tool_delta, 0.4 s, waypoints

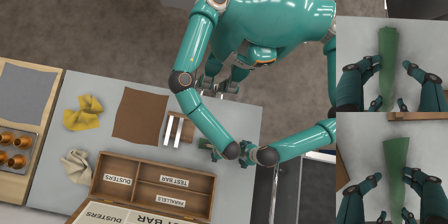R 226 921 -21, 0 100 1, 20 0 98, 45, tips 0 -32 146, 12 31 147, -12 31 147. L 358 921 -48, 0 100 -1, -20 -1 -98, 46, tips 0 32 146, 12 -31 146, -12 -31 147. Base. Camera 1804, 0 99 17, 100 0 0

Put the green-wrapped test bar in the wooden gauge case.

R500500510500500500501t500500500i500500500m500500499 L500500510500500500501t500500500i500500500m500500500 B500500500
